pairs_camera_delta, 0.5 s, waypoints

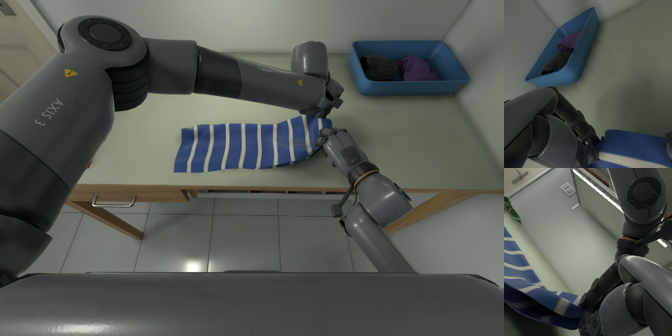R 184 -61 610, -12 -24 96, -42 -87 -27, 0, tips 14 42 122, 24 52 125, 6 56 126, -13 48 121. L 200 -159 661, -3 51 86, -75 56 -35, 0, tips 17 -40 123, 24 -53 125, 6 -50 125, -13 -48 121. Base. Head 0 60. Camera 1371, 0 -50 -87

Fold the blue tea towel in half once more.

R: position x=-33 y=-16 z=-29 rotation rx=+4.7 ry=+5.4 rz=-16.2 grip=+1 thumb thumb_x=+6 thumb_y=+25 thumb_z=-12 index index_x=-1 index_y=-17 index_z=-9 middle middle_x=+0 middle_y=-11 middle_z=-5 ring ring_x=+0 ring_y=+0 ring_z=+0 | L: position x=-38 y=-19 z=-31 rotation rx=+0.3 ry=+7.1 rz=+10.0 thumb thumb_x=+4 thumb_y=-28 thumb_z=-13 index index_x=-1 index_y=+17 index_z=-8 middle middle_x=+0 middle_y=+9 middle_z=-5 ring ring_x=+0 ring_y=+0 ring_z=+0 | base forward=+0 left=+0 turn_left=+0.0
